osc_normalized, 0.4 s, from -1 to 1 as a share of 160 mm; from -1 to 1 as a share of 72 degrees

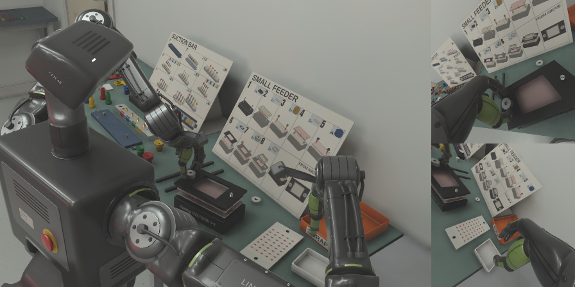R 382 -327 963, 1 1 -100, 90 43 1, 40, tips 15 19 124, 23 74 125, 6 74 125, -10 40 66, -21 40 59. L 385 52 911, 0 0 -100, -98 -19 0, 34, tips 15 -22 124, 24 -70 125, 7 -71 125, -10 -41 63, -21 -39 57. Base. Camera -315 -624 1563, 66 56 -50, 67 -74 5

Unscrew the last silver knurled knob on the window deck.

[0.000, 0.000, 0.000, 0.000, 0.000, 0.000, 0.16, 0.000, 0.000, 0.000, 0.000, 0.000, 0.000, 0.000, 0.000, 0.000, 0.000, 0.000, 0.000, 0.000, 0.000, 0.000, -0.012, -0.004, 0.001, 0.006, 0.003, -0.600, 0.30, 0.000, 0.000, 0.000, 0.000, 0.000, 0.000, 0.000, 0.000, 0.000, 0.001, -0.001, 0.012, -0.003, 0.000, 0.007, 0.000, 0.000, 0.000]
